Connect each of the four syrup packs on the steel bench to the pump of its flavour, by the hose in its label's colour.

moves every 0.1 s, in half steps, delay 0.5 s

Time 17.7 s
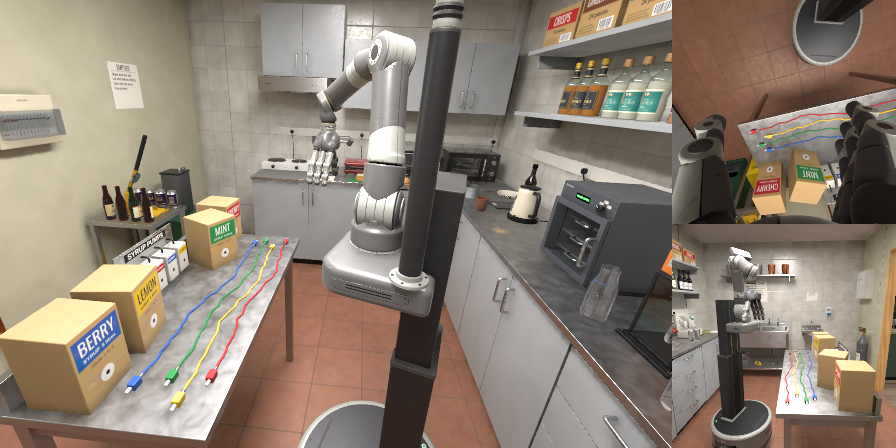C522 R493569562500600500463500407152t500408676i530590678m500590678r470590678e535470478

hold
B500500497
B500500491
B500500481
B500500472
R502500500 B500500463
R502500500 B500500455
B500500448
R502500500 B500500441
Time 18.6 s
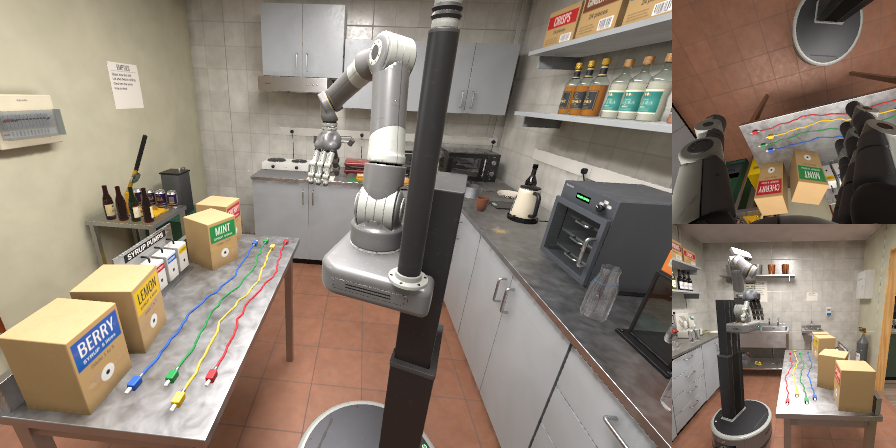C522 R495569563500600500461500408152t500408676i530590678m500590678r470590678e535470478

B500500435
B500500430
B500500426
B500500423
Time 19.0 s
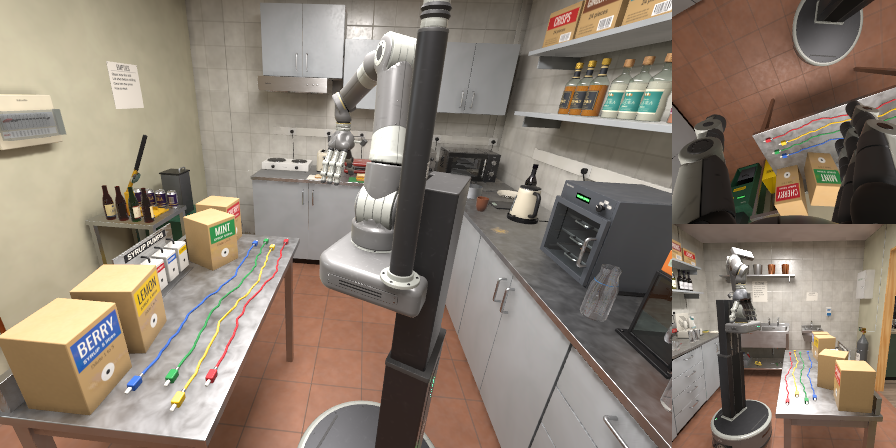C522 R513569569500600500448500415152t500408676i530590678m500590678r470590678e540470479

B500500421
R502500500 B500500421
B500500421
B500500422
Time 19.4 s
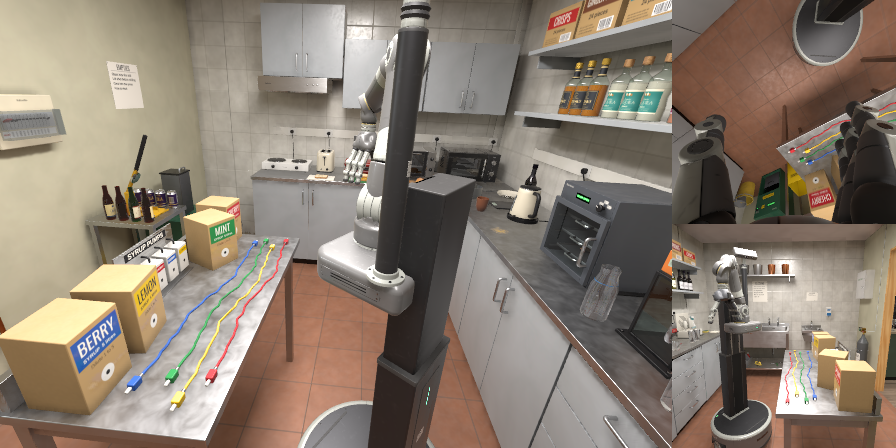C522 R536569573500600500433500425152t500408676i530590678m500590678r470590678e546470480

B500500424
B500500428
B500500432
B500500438
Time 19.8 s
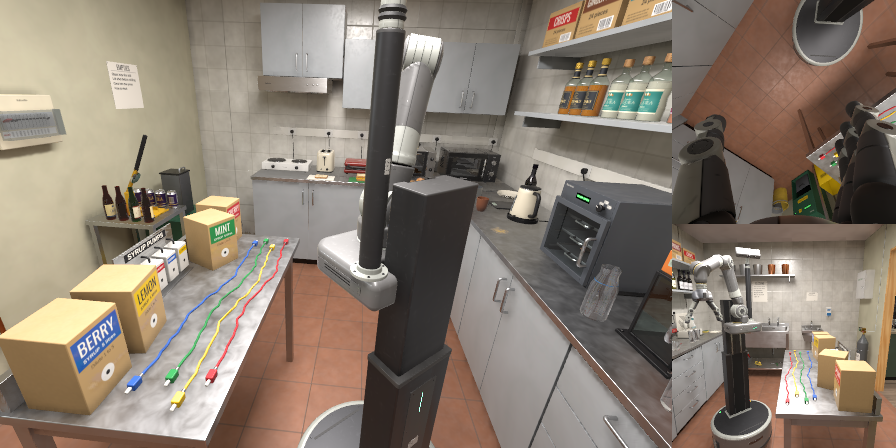C522 R568569572500600500417500444152t500408676i530590678m500590678r470590678e554470479

B500500444
R498498502 B500500452
B500500459
R498500500 B500500467
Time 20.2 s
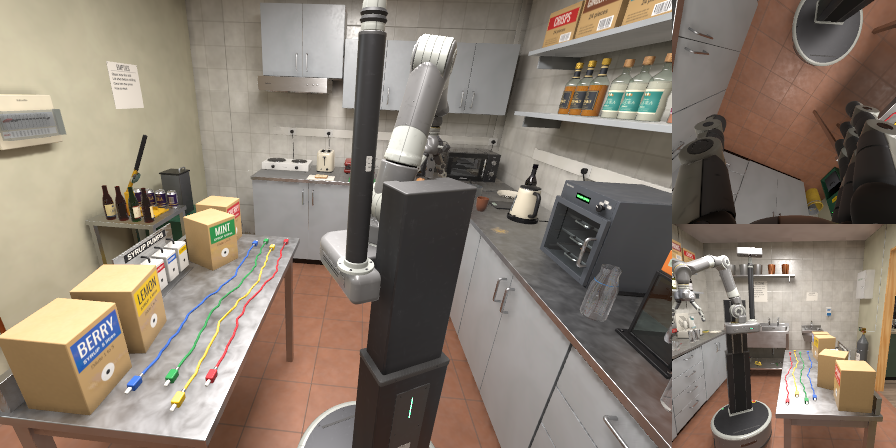C522 R596569564500600500407500464152t500408676i530590678m500590678r470590678e562470476

B500500476
R498500500 B500500485
R498500502 B501500494
B509500499
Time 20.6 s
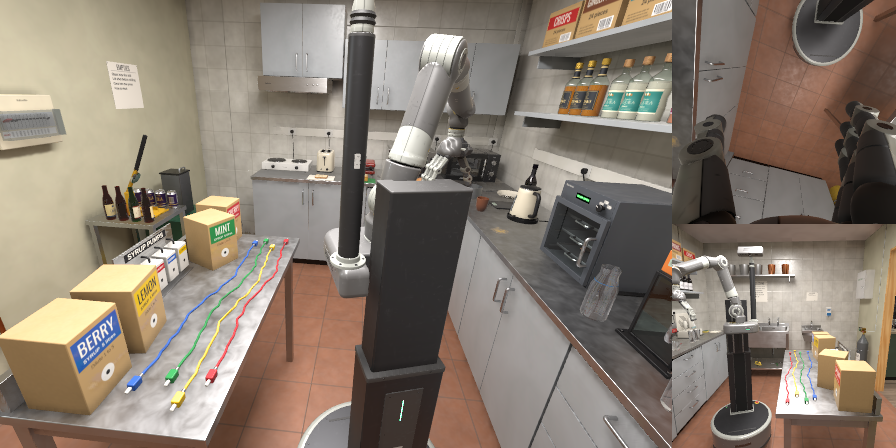C522 R615569554500600500402500480152t500408676i530590678m500590678r470590678e567470473

B524500501
B539500501
B548500501
B548500501
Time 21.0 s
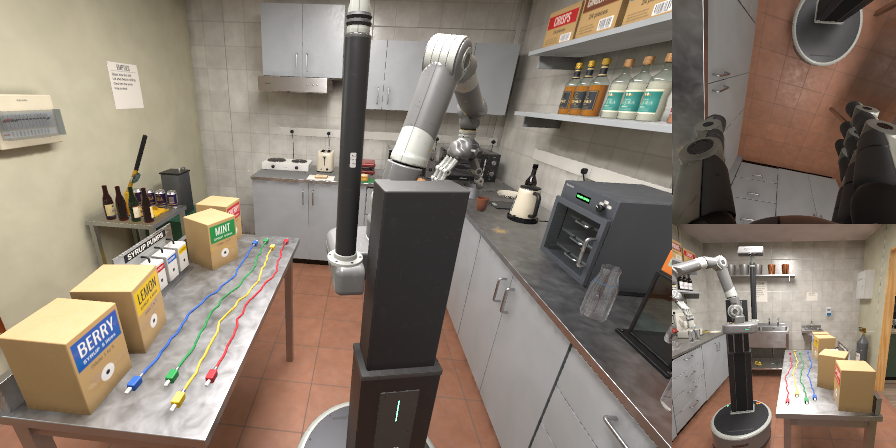C522 R622569549500600500401500487152t500408676i530590678m500590678r470590678e569470471

B540500500
B526500500
R501498494 B511500501
B501500506
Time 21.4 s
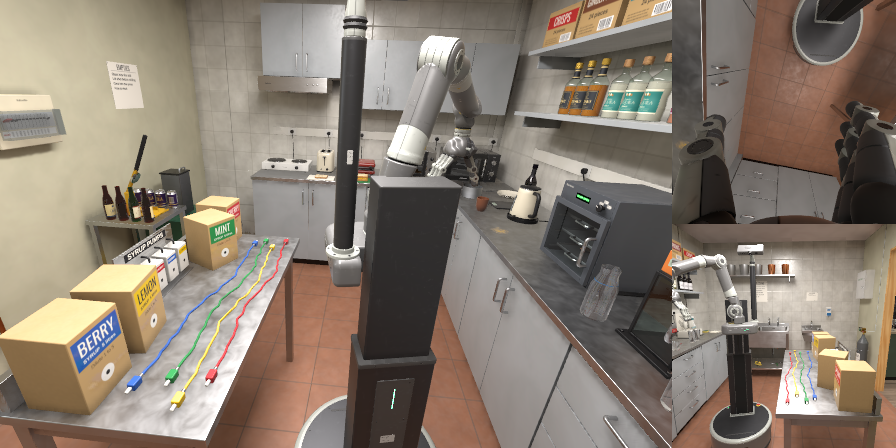C522 R620569562500600501401500487152t500408676i530590678m500590678r470590678e567470481

B499500514
B500500524
B500500533
R498500504 B500500542
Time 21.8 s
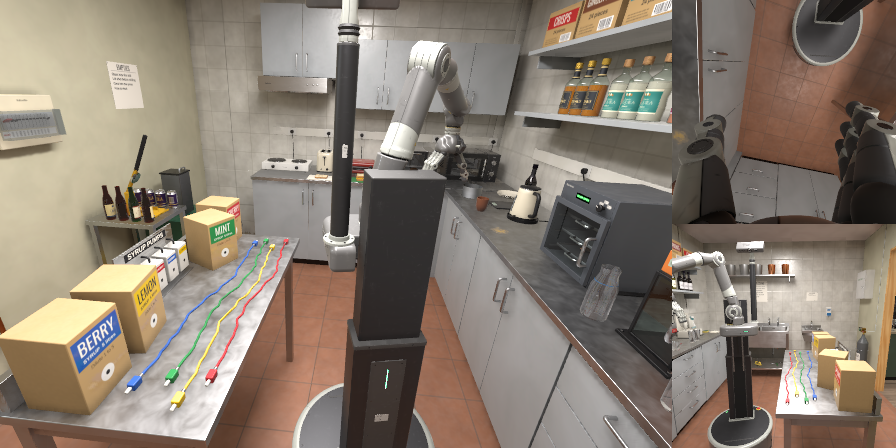C522 R618570578500600500401500486152t500408676i530590678m500590678r470590678e565470498

B500500550
B500500557
R498500502 B500500563
B500500568
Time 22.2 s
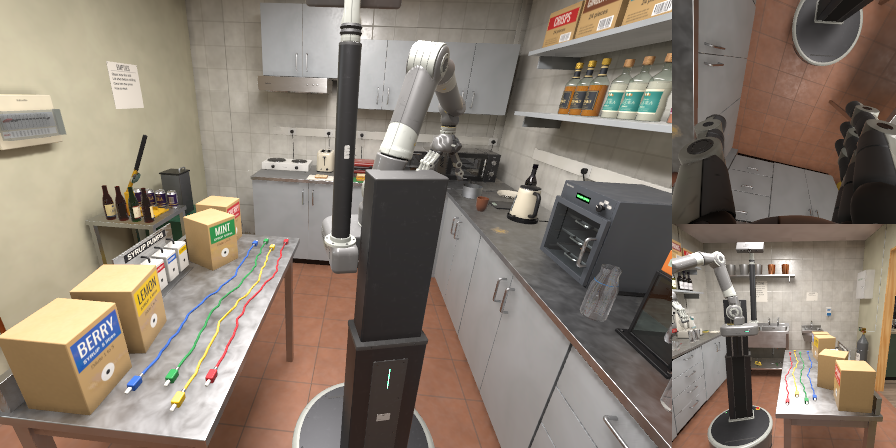C522 R612569581500600500402500481152t500408676i530590678m500590678r470590678e564470500

B500500573
B500500576
R498500500 B500500578
B500500579
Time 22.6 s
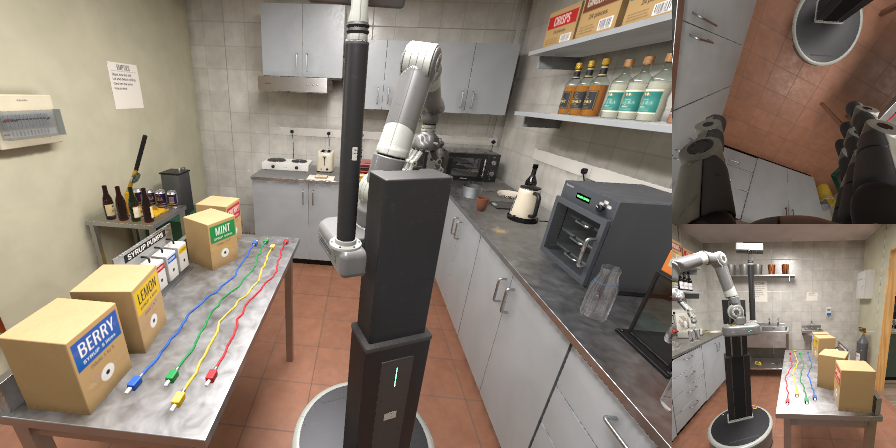C522 R590569592500600500407500463152t500408676i530590678m500590678r470590678e558470503

B500500579
B500500578
B500500575
B500500572
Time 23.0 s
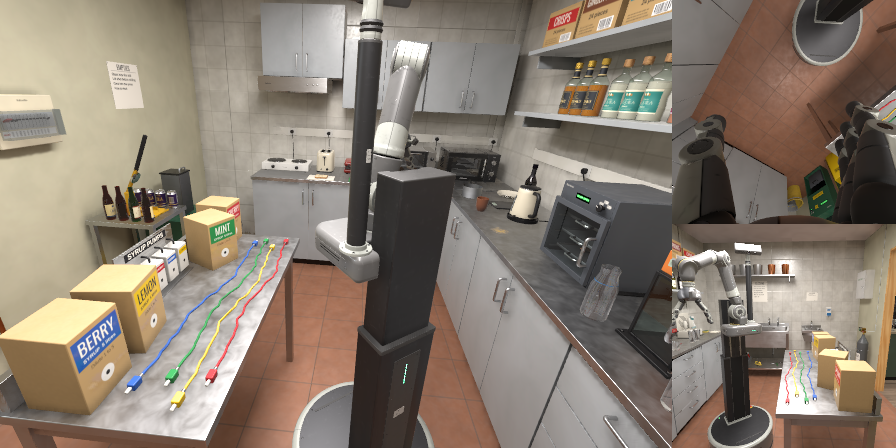C522 R565569599500600500416500445152t500408676i530590678m500590678r470590678e553470506

B500500567
R502500500 B500500561
B500500554
B500500547
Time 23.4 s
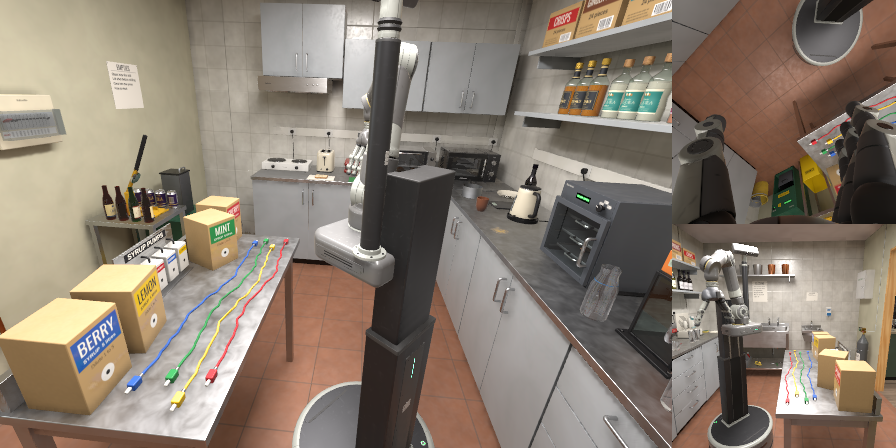C522 R534569601500600500432500427152t500408676i530590678m500590678r470590678e544470507

B500500540
B500500531
R502500500 B500500522
B500500512
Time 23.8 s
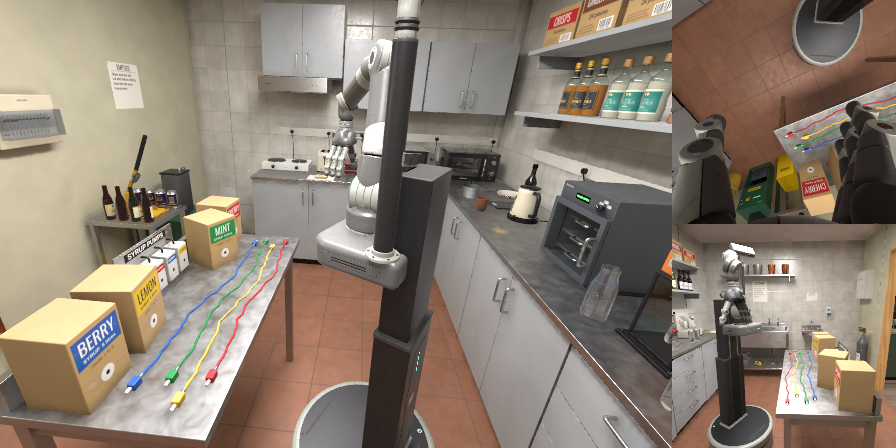C522 R506569596500600500450500414152t500408676i530590678m500590678r470590678e536470506

hold
R502500500
hold
hold
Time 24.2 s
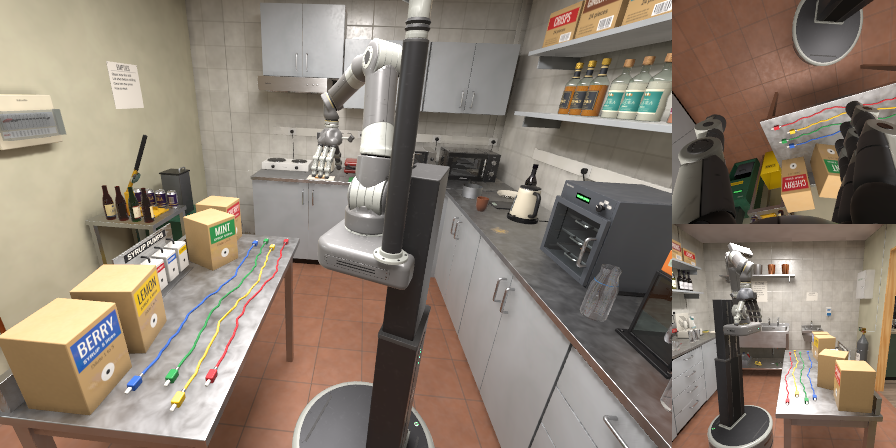C522 R495569592500600500458500409152t500408676i530590678m500590678r470590678e533470505

hold
Ri500502499r500501499
Ri500509496r500509496
Ri500517491r500517491
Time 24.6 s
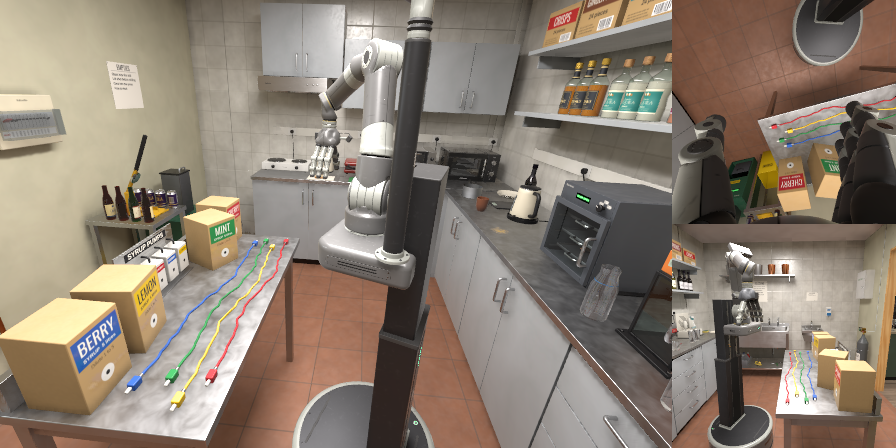C522 R494569591500600500459500409152t500408676i530590678m500590678r470590678e532470505

Ri500523488r500527485
Ri500519488r500521487
Ri500516489r500516489
Ri500510491r500509492
Ri500511490
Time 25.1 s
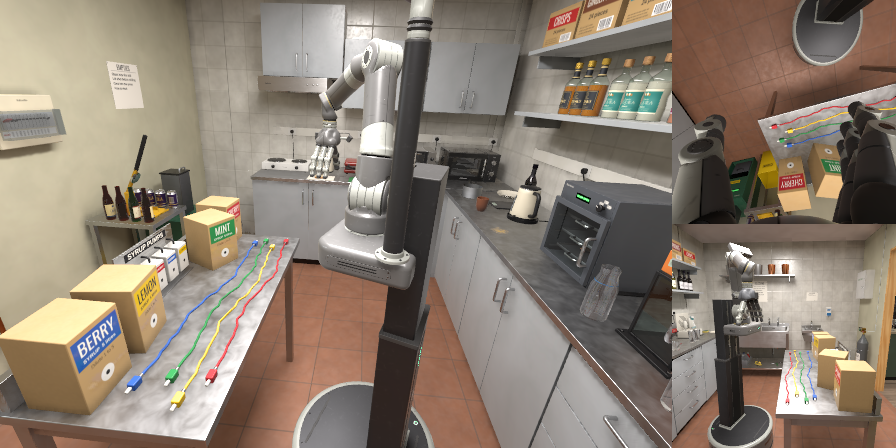C522 R494569591500600500459500409152t500408676i530598675m500590678r470598674e532470505

Ri500508493
R497500494500498500500t500507500i500505495m500494500
R486498478498494500500t500512500m500488500
R472496459494490501500t500511500m500489500
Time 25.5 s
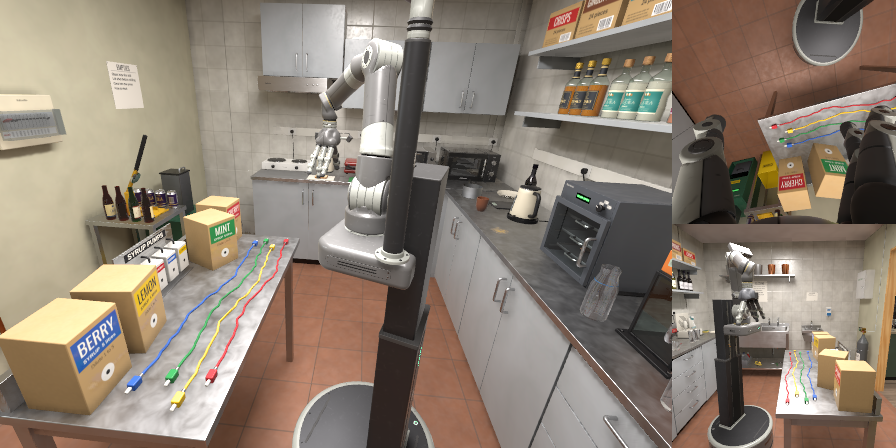C522 R494569591500600500459500409152t500407676i530616664m500590678r470620661e532470505

R459494437492486501500t500509499m500490499
R450494422490482501500t500508499m500490499
R441492409488478503500t500507500m500489500
R438492405486476502500t500507500m500488500
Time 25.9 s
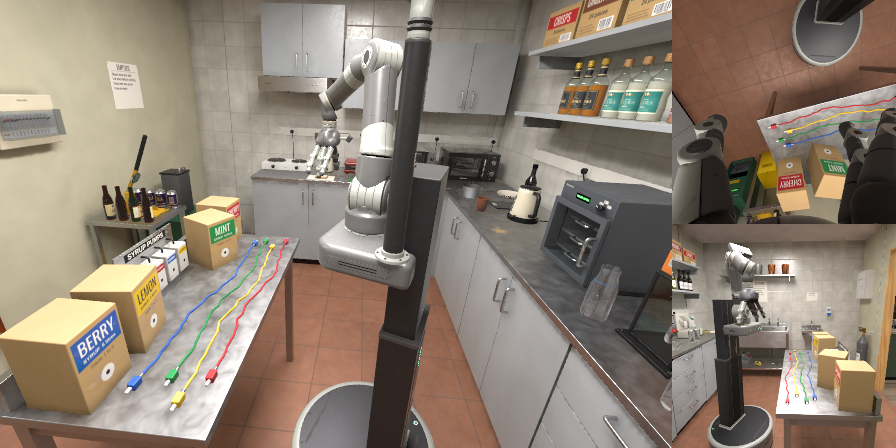C522 R493569590500600500460500408152t500411677i530623658m500586679r470624657e532470505

R436492403486476502500t500507500m500488500
R436494403485476504500t500507500m500488500
R436494403485476506500t500508500m500488500
R436492403485476506500t500508499m500488500
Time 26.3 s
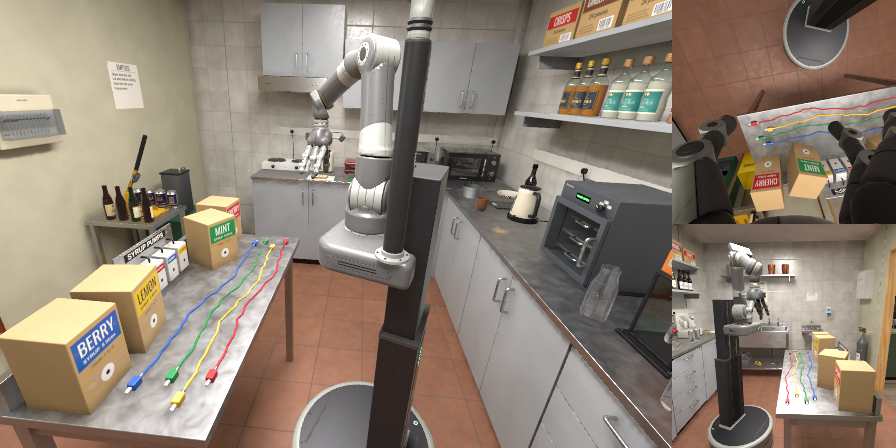C522 R483568575499600493472493404124t500423676i530624657m500571678r470624657e529468498

R436492401485476506500t500509500m500488500
R441492411487478507500t500509500m500488500
R457494435489484507500t500510500m500488500
R471498457491490505500t500510500m500488500
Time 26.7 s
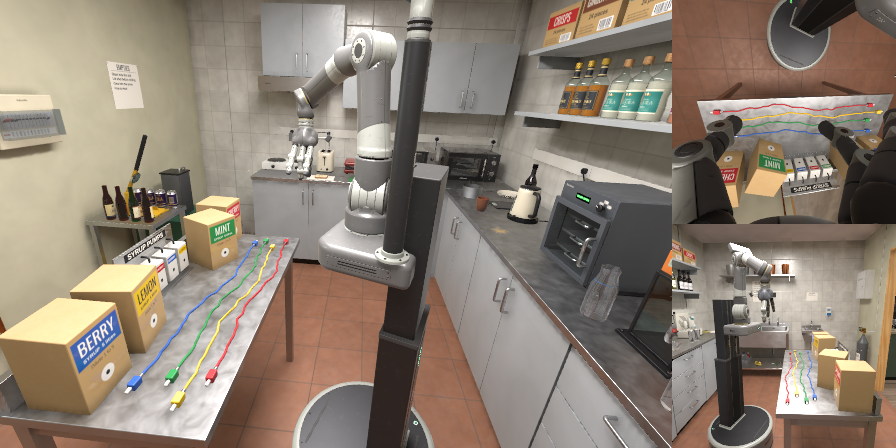C522 R468566551499598482493482402100t500432676i530624657m500555678r470624657e523467487

R476498463494492503500t500510500m500489500
R474498461494492503500t500511500m500495500
R471496457493490505500t500511500m500496500e504500504
R467496450493488505500t500512500e503500506
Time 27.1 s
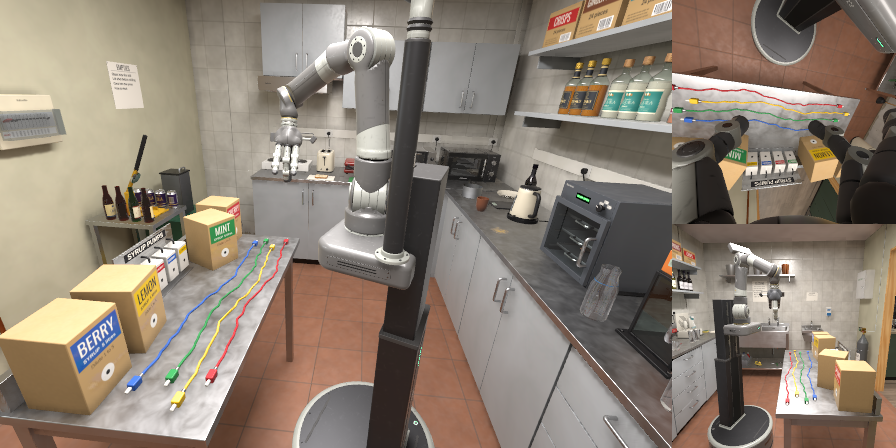C522 R456565533499597475508475404079t500440676i530624657m500543678r470624657e522467483

R460496439491484505500t500512500e501500506
R453494429491484507500t500503499m500496499e497500506
R450494426491484507500t500513496i500497503m500479493r500497503
R448494420489482509500t500506500i500501500m500501500r500501500
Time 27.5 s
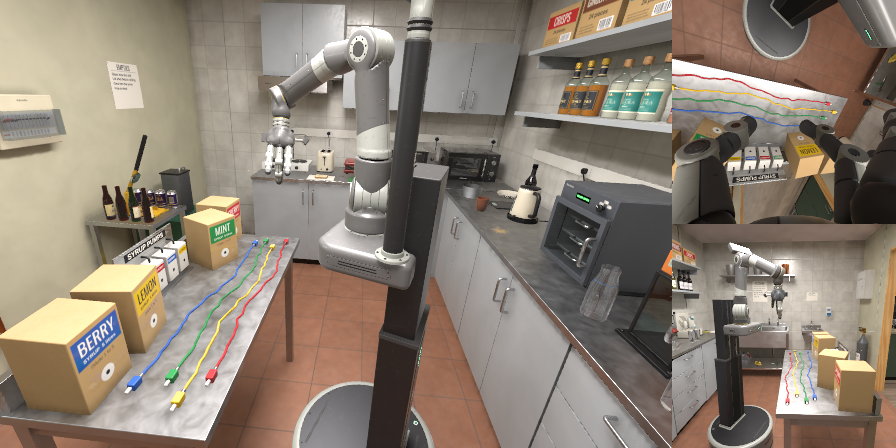C522 R450564524498595470515471406056t500452676i530624657m500532678r470624657e521467482

R447494418489482511500t500504501i500501500m500506502
R443494415489480511500r500501499
R441494409489480511500
R438494405487480513500
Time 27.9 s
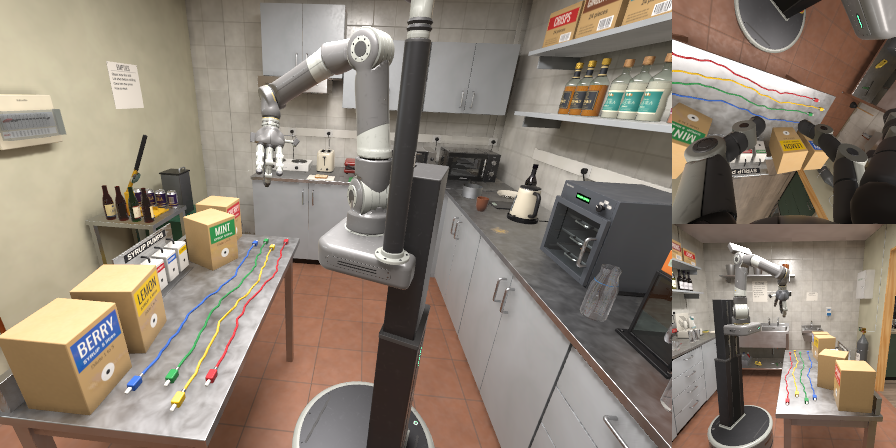C522 R442563512498594465526467409042t500462676i530624657m500528677r470624657e522467483

R438492403486480515500
R436492403486478515500
R436492403486480515500
R434492402486480517500
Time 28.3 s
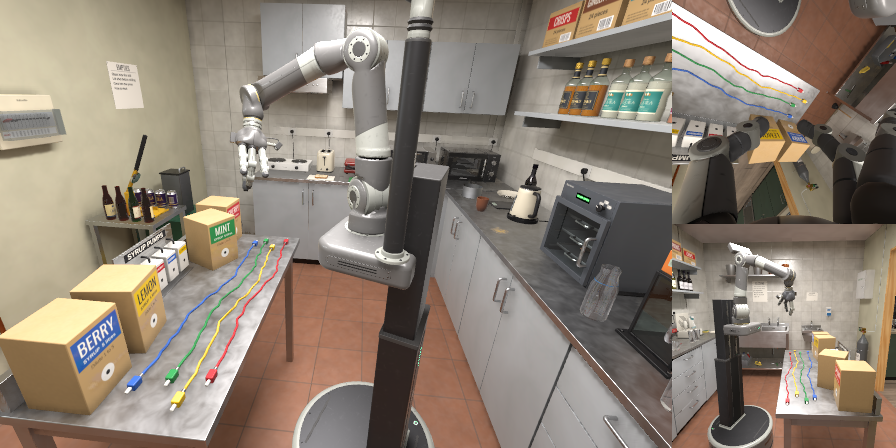C522 R430562492497590457541462417038t500468676i530624657m500529678r470625657e519467486

R436492403488480517500
R436492401488482517500
R436492403486482519500
R441492411486484517500
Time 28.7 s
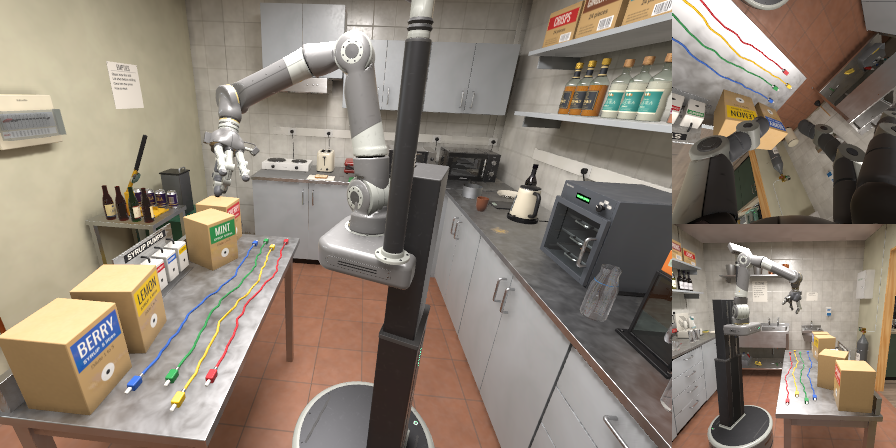C522 R414560468497585447559459431039t500467676i530624658m500530678r470624657e509470493

R448494424488486515500
R457494435491488513500e455528521
R467496450493492511500e465526528
R477496469495496510500e475520523
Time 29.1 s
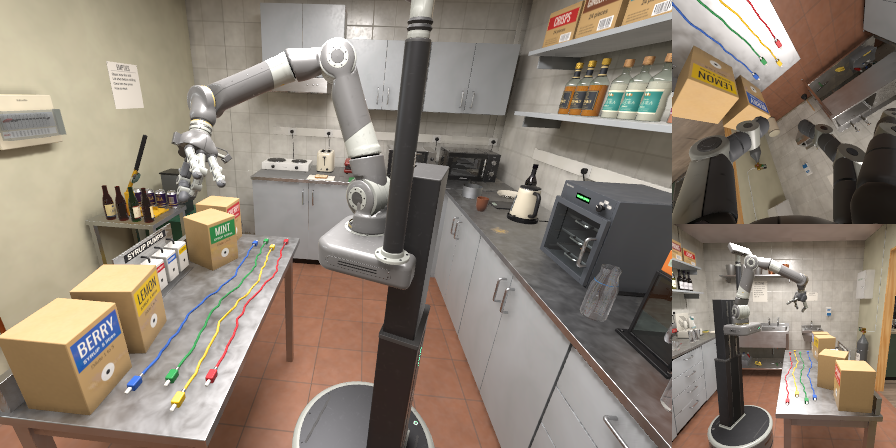C522 R402559448497580440572460443039t500467676i530624658m500530678r470624657e500473498

R486496484e486512517
R495498493498500504500e495506508
hold
hold
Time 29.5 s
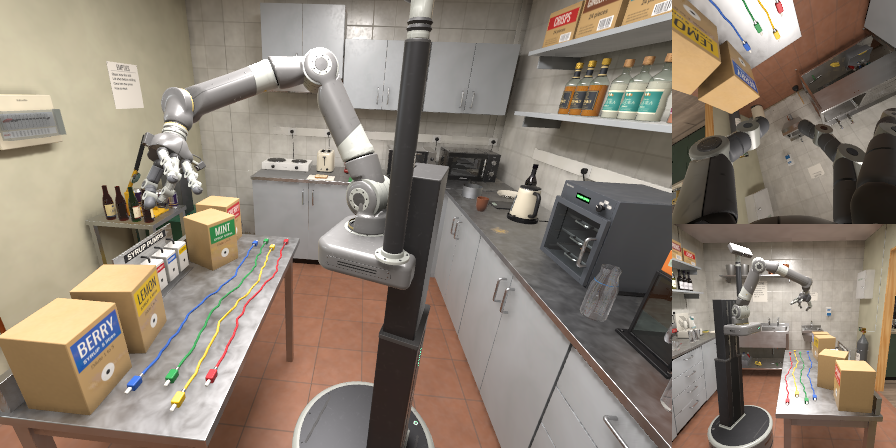C522 R392558432496575434581464454039t500467676i530624658m500530678r470624657e487479502

R500498500500500500500
hold
R500500500
hold
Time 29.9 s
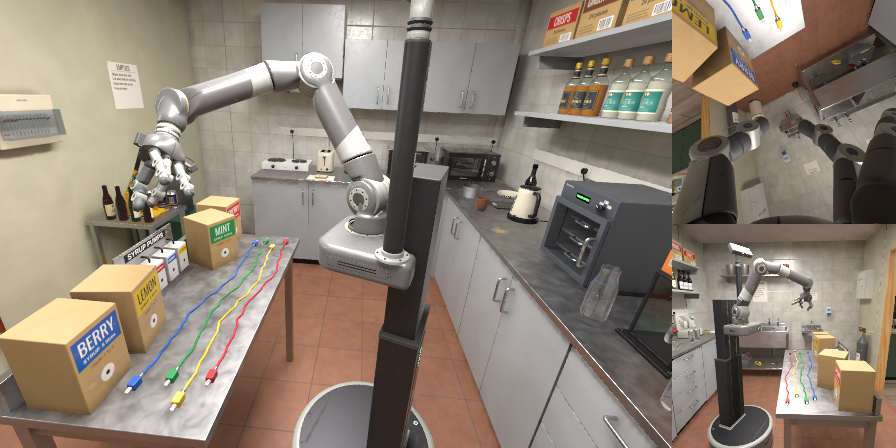C522 R389557428495574432583466456039t500467676i530624658m500530678r470624657e483482505

hold
hold
R500504500
R500512500e500512502
R500518500e500520500
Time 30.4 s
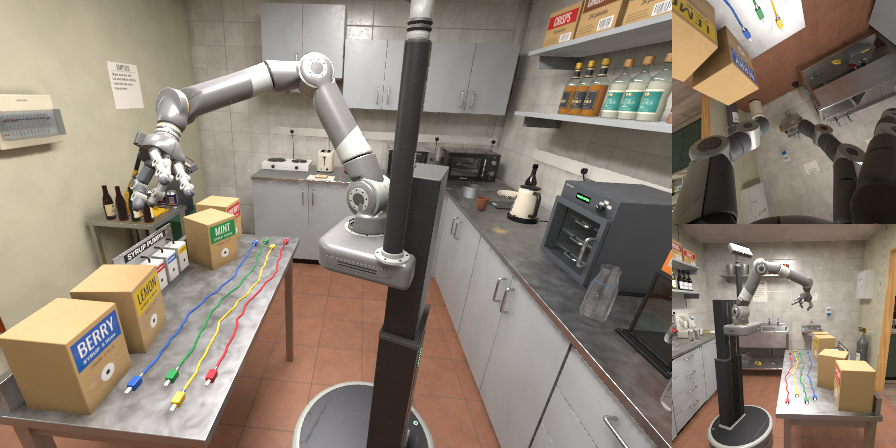C522 R389557428495574432583466456039t500467676i530624658m500530678r470624657e484482505

R500524502e500526500
R500528500e500530500
R502536500e500536500
R500540500e500540500
R500546500e498542502
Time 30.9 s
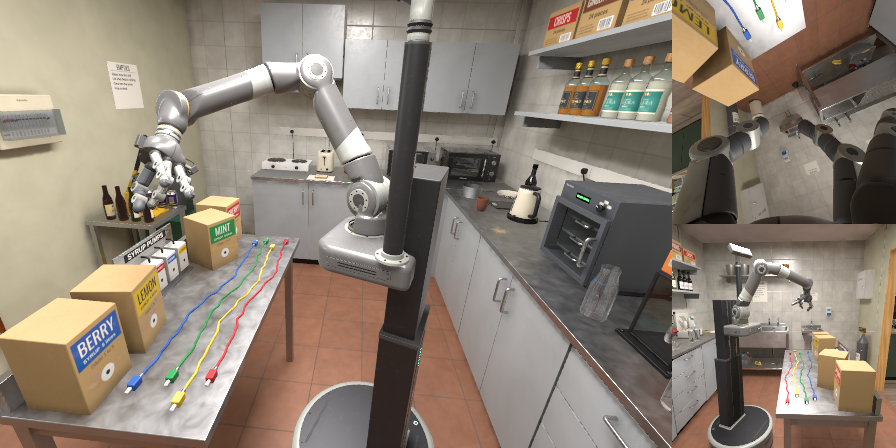C522 R389559428495574432583466456039t500467676i530624658m500530678r470624657e483483506

R500548500e498542502
R500546500e498542500
R502542500e500542500
R502542500e500542500
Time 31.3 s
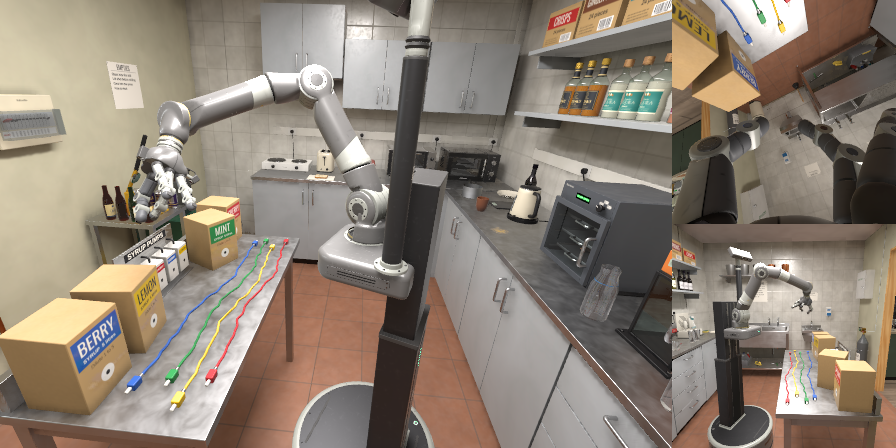C522 R389568428495574432583466456039t500467676i530624658m500530678r470624657e483492506

R500542502e500542500
R500540500e500542500
R500540500e500542500
R500542500e500542500
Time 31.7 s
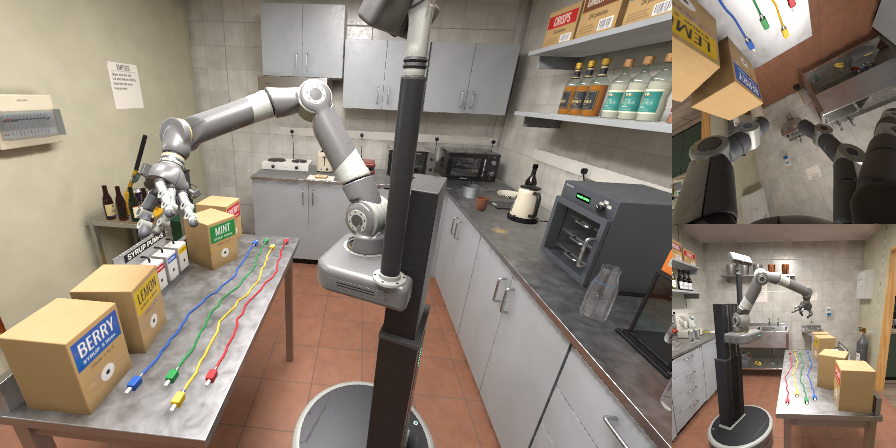C522 R389577428495574432583466456039t500467676i530624658m500530678r470624657e483499506

R500540500e500540500
R500538500e500538500
R500536500e500538500
R502540500e500540500
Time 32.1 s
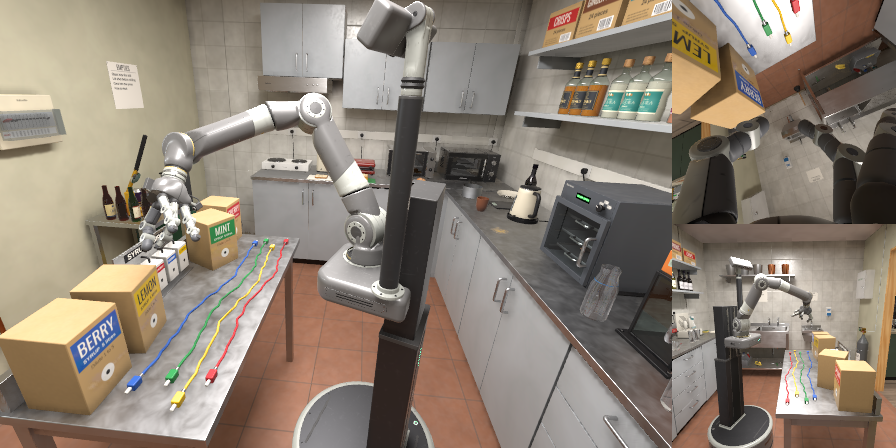C522 R389586428495574432583466456039t500467676i530624658m500530678r470624657e483509506

R502540500e500540500
R500538500e500540500
R500538502e500540498
R500542502e500542500
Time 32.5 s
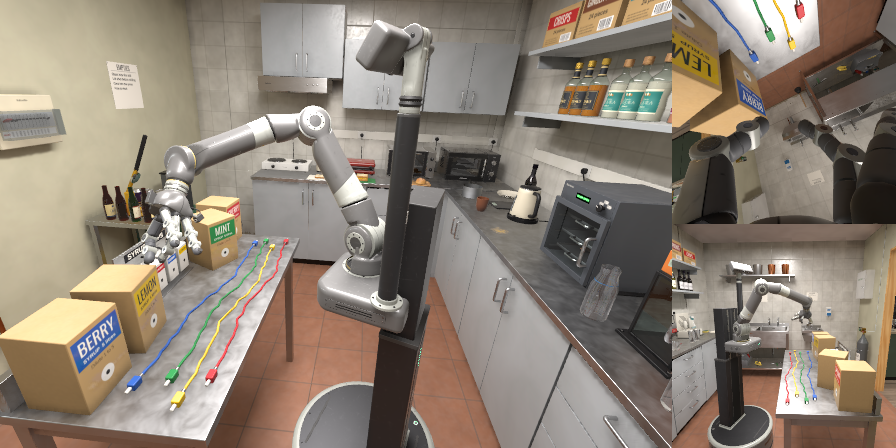C522 R389595428495574432583466456039t500467676i530624658m500530678r470624657e483518506

R500542500e500542500
R500542500e500542500
R500540500e500542500
R500542500e500542500
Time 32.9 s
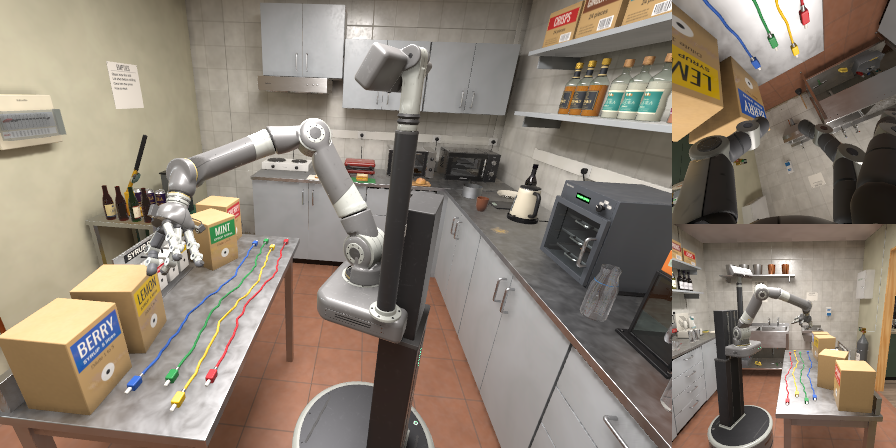C522 R389604428495574432583466456039t500467676i530624658m500530678r470624657e483527506

R500542500e500540500
R500540500e500540500
R500540500e500540500
R502538500e500540500
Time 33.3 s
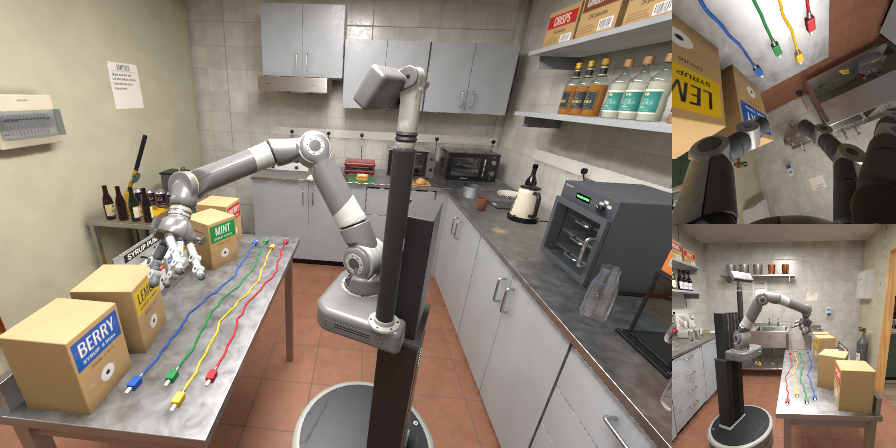C522 R389614428495574432583466456039t500467676i530624658m500530678r470624657e483536506

R502538500e500540500
R500540500e500540500
R500542500e500540500
R500540500e500540500
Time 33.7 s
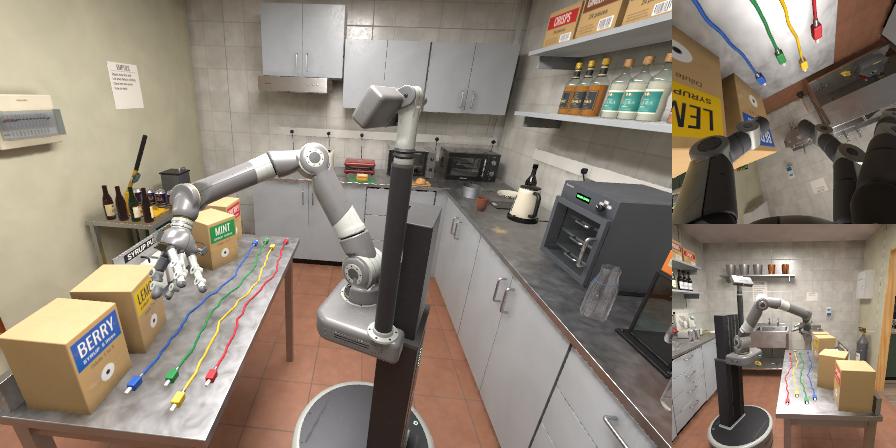C522 R389623428495574432583466456039t500467676i530624658m500530678r470624657e483545506

R500538500e500540498
R500538500e500540498
R500540500e500540500
R500538500e500540500
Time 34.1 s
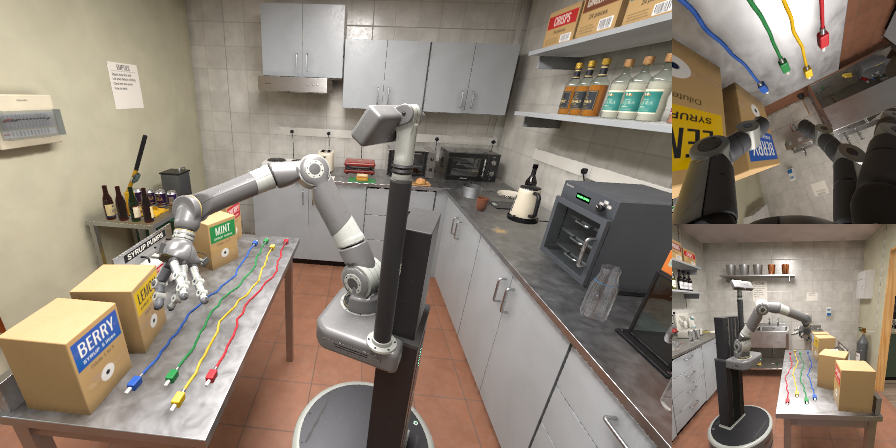C522 R389632428495574432583466456039t500467676i530624658m500530678r470624657e483554506

R500540500e500540500
R500540500e500540500
R500540500e500540500
R500536500e502540500
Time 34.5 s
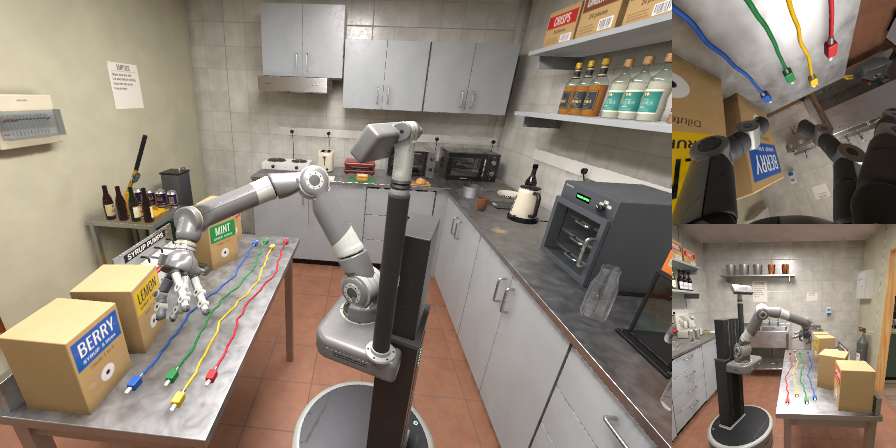C522 R389640428495574432583466456039t500467676i530624658m500530678r470624657e483563506

R502532500e502538498
R502526500e504534498
R500518502e502524498
R498512502e500514500
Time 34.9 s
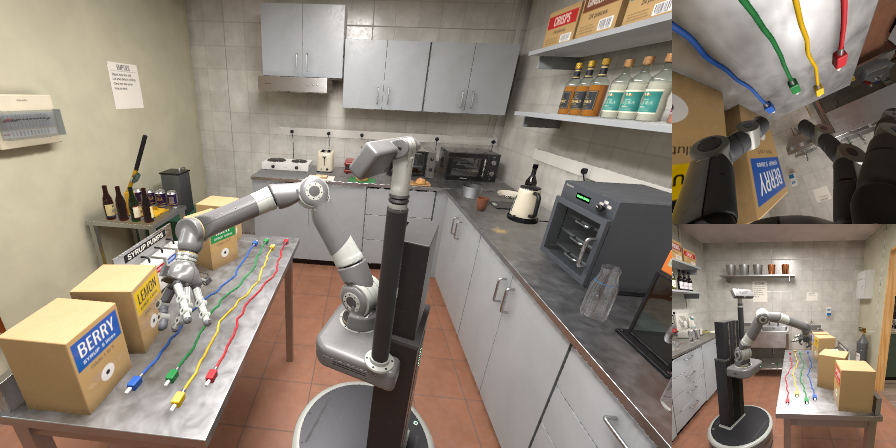C522 R389651428495574432583466456039t500467676i530624658m500530678r470624657e483574506

R500506500
hold
hold
hold
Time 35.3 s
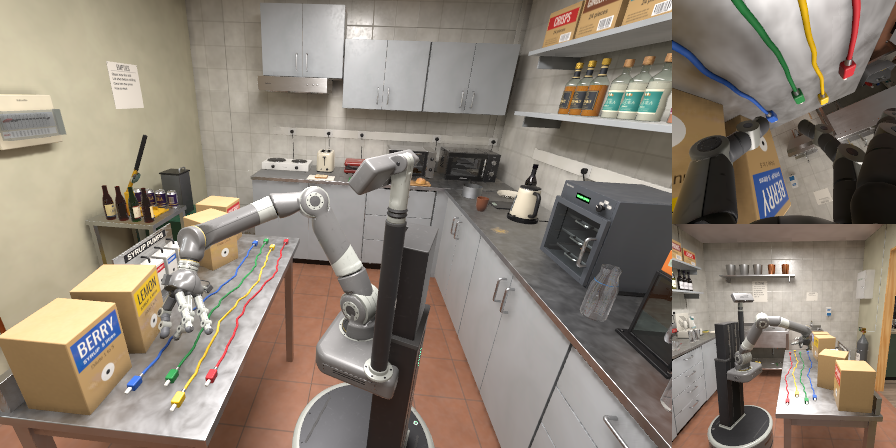C522 R389656428495574432583466456039t500467676i530624658m500530678r470624657e484580506

R492512501
R486522500
R480534502e472524517
R478540502e467532527
R484540502
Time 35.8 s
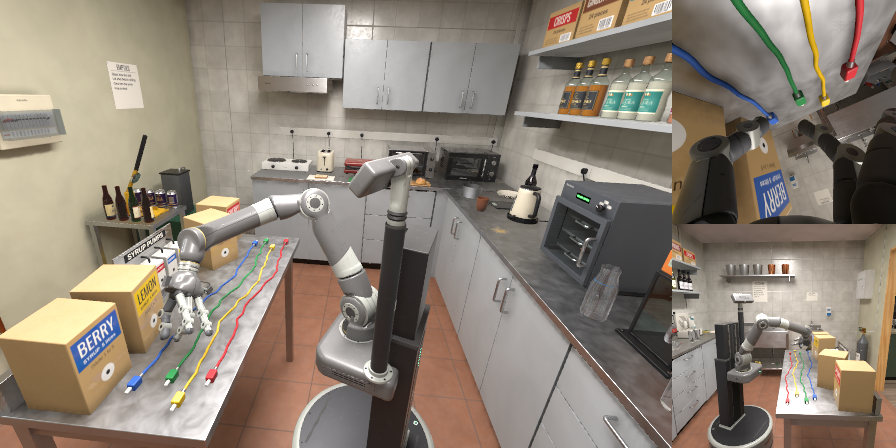C522 R389657428495574432583466456039t500467676i530624658m500530678r470624657e484582506

R492534499
R500524498
R500516500e495510513
R500508502
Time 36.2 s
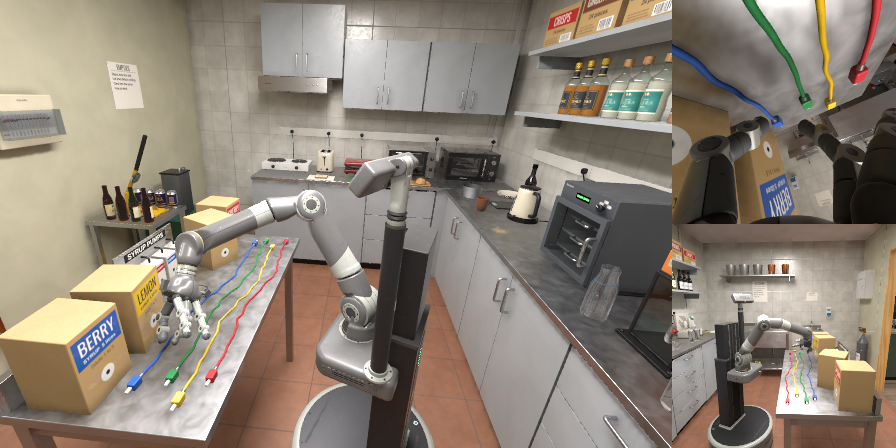C522 R386661429495574433583466456039t500467676i530624658m500530678r470624657e480585508

hold
Rt500499500
hold
R504504498
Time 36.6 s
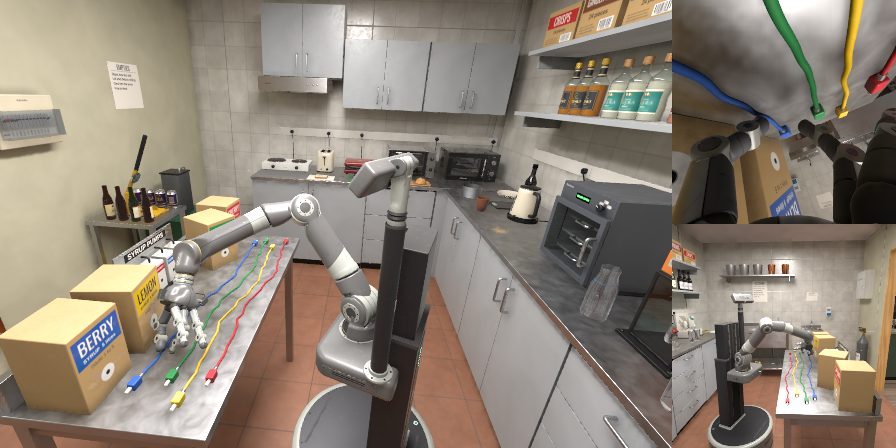C522 R384669428495573432583466456039t500468676i530624658m500530678r470624657e475589510

R513504489
R526504479t500498501
R542504464
R549502455
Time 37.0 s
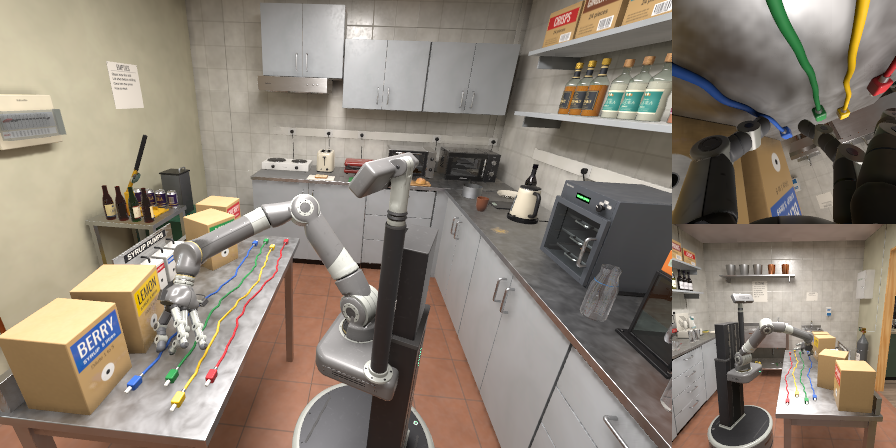C522 R384669429494573432584467456037t500469676i530624658m500530678r470624657e475590512

R543492460500490502500
R530478469501480506500e504498500
R512466479503476510500e491510509
R500464482505472513500t500501500e476520514
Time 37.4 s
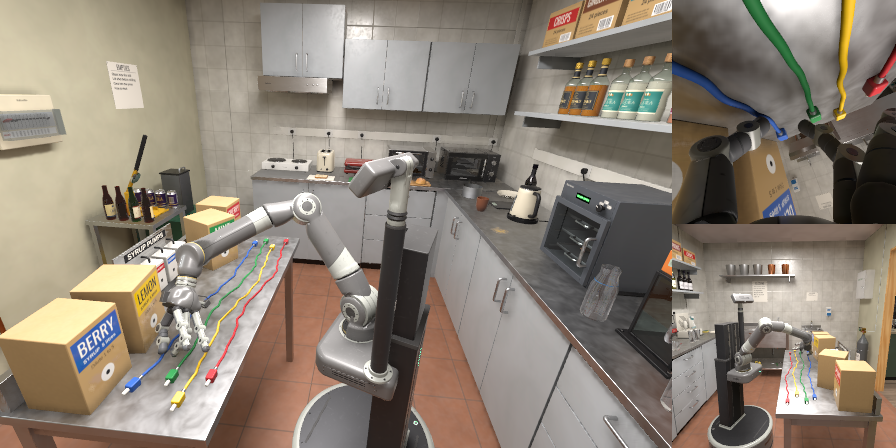C522 R387669426494574433583467456038t500468676i530624658m500530678r470624657e477589511

R488474464504470515500e453534507
R482486444504470515500e438544495
R482492442505474513500e444538480
R485492452503478510500e459524471
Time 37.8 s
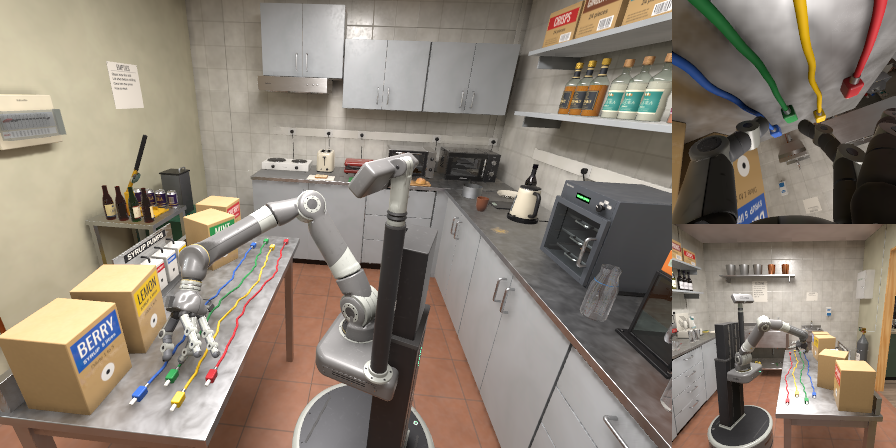C522 R395666418497574433588471464039t500467676i530624658m500530678r470624657e480586510

R490494465501484508500e470516479
R492498477501490506500e479514490
R497498490
hold
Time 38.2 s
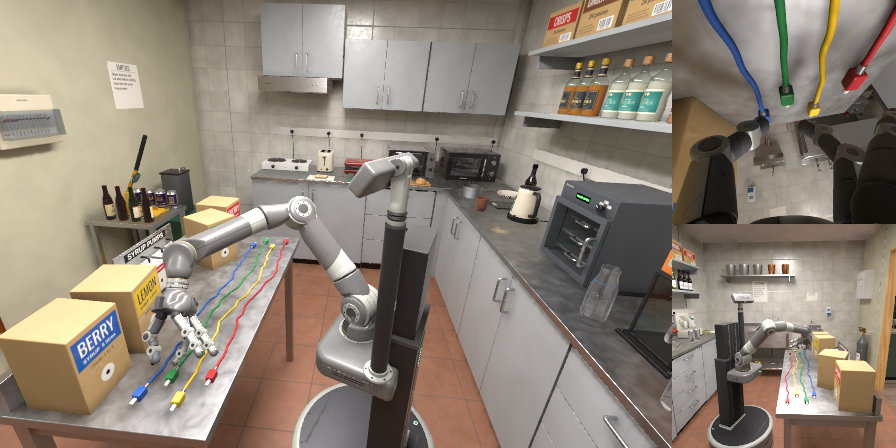C522 R393661409504577436597482484039t500468676i530624658m500530678r470624657e471593511

hold
R500500500
hold
hold
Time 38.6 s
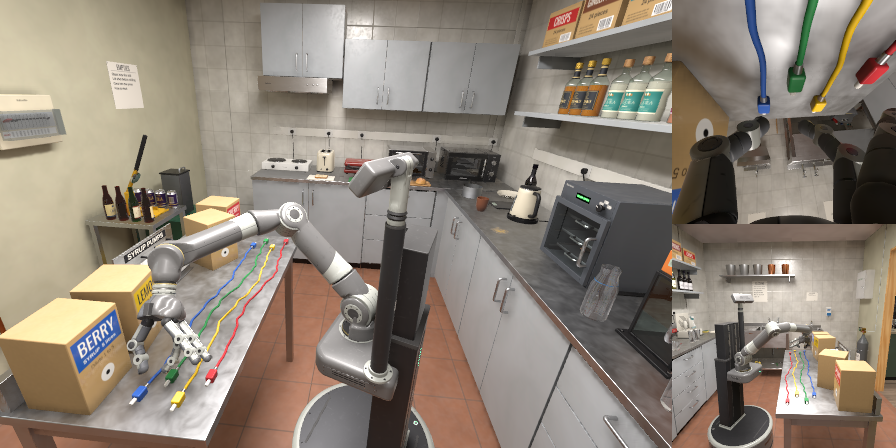C522 R390660402507578438599488495039t500468676i530624658m500530678r470624657e464597506

R490508495500502502500
R481516488499506506500
R472528479501508510500
R470536477501510510500
R478542483501508506500
